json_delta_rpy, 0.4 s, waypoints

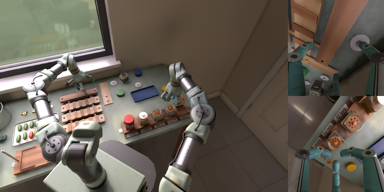R 608 -40 139, 0 -1 -100, 47 88 -1, 25, tips 0 -21 132, 17 10 132, -18 10 132. L 490 562 46, 7 -21 -98, -28 94 -22, 129, tips 0 73 147, 62 -36 147, -63 -36 147. Base. Camera -30 -196 929, 57 31 -76, 49 -87 1

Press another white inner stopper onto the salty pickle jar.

{"right": {"position": {"x": 0.0, "y": 0.4, "z": -0.1}, "thumb": {"thumb_x": 0.0, "thumb_y": 0.5, "thumb_z": 0.1}, "index": {"index_x": 0.1, "index_y": 0.1, "index_z": -0.1}, "middle": {"middle_x": 0.2, "middle_y": -0.5, "middle_z": -0.1}}, "left": {"position": {"x": -29.1, "y": 19.2, "z": -3.1}, "rotation": {"roll": -0.2, "pitch": 0.1, "yaw": 0.1}, "thumb": {"thumb_x": 0.0, "thumb_y": 0.5, "thumb_z": 0.0}, "index": {"index_x": 0.3, "index_y": -0.2, "index_z": -0.1}, "middle": {"middle_x": -0.3, "middle_y": -0.2, "middle_z": -0.1}}, "base": {"forward": 0.0, "left": 0.1, "turn_left": 0.0}}
